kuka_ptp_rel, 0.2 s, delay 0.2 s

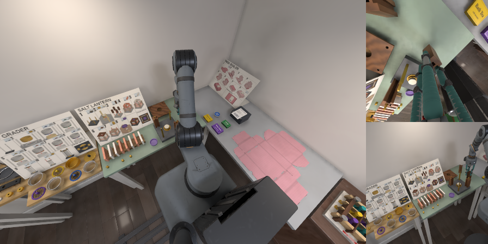R joints 10 17 41 108 -8 35 -22, 544 -189 106, 1 0 -100, -23 -97 0, 38. Torso joints 875. Base. Camera 3 130 840, 50 -31 -81, -52 -85 0

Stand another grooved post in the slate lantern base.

PTP_REL {A1 0.30, A2 -2.54, A3 -5.88, A4 -3.57, A5 -2.66, A6 11.41, A7 -4.51}
GRIP(33.0)
